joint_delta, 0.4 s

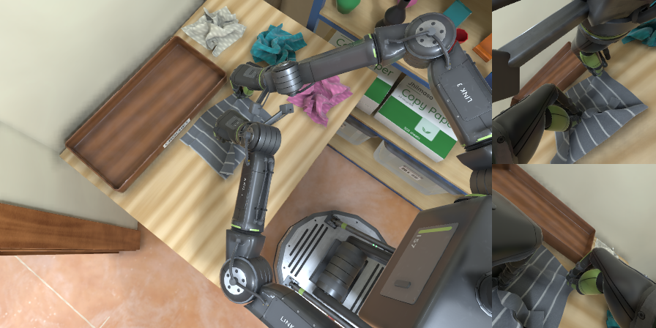R joints 96 33 -118 81 -121 41 -109, 641 -176 40, 7 6 -100, 100 0 7, 0, tips 15 42 125, 22 49 125, 5 48 126, -13 47 122, -28 49 109. L joints 67 3 -68 74 31 -79 54, 582 -69 51, 1 1 -100, -99 16 -1, 0, tips 15 -40 125, 23 -49 125, 4 -49 126, -13 -47 122, -28 -49 109. Torso joints 379. Base. Camera 375 176 933, 14 -21 -97, -81 -59 1

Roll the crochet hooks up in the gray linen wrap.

Rt501517494i498491496m500495497r500500500l501500500 L497496500481506513487500t502482493i497508496m500505497r500499500l500500500 B500500500
